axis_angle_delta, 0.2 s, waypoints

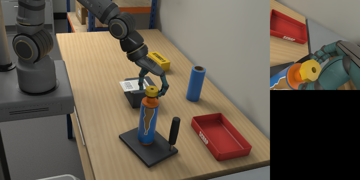R 391 -261 221, -2 1 -100, 79 -61 -2, 48, tips 12 9 105, 20 70 106, 6 70 106. Base. Camera 71 -968 707, 30 79 -54, 95 -30 8

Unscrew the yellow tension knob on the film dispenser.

position: 0.2 0.0 0.1; rotation: -0.02 -0.02 -1.00 21.0; thumb: 0.0 0.0 0.0; index: 0.0 0.0 0.0; middle: 0.0 0.1 0.0
base: 0.0 0.0 0.0
